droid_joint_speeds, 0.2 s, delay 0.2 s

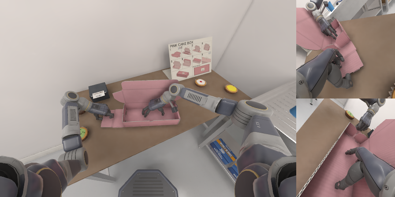R joints 30 69 -99 70 108 -55 -64, 485 -38 14, -2 1 -100, -5 100 1, 96, tips 16 -11 122, 24 106 124, 6 118 123, -10 40 66, -21 39 60. L joints 36 32 -15 68 52 -109 -97, 458 268 4, 1 -12 -99, -6 99 -12, 28, tips 18 -17 107, 16 -76 108, 6 -43 74, -10 -40 66, -21 -39 59. Torso joints 573. Base. Head 0 50. Camera 107 2 630, 64 0 -77, 0 -100 0

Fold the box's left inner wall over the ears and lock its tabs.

[0.00, 0.00, 0.00, 0.00, 0.00, 0.00, 0.00, 0.03, 0.000, 0.000, 0.000, 0.000, 0.000, 0.000, 0.001, -0.022, 0.003, 0.000, 0.000, 0.000, 0.000, 0.000, 0.000, -0.01, 0.04, 0.07, -0.01, 0.15, -0.09, 0.03, 0.76, 0.000, 0.000, 0.000, 0.000, 0.000, 0.000, 0.000, 0.000, 0.000, 0.000, 0.000, 0.000, 0.000, 0.000, 0.000, 0.000, 0.000, 0.000, 0.00, 0.00, 0.00]
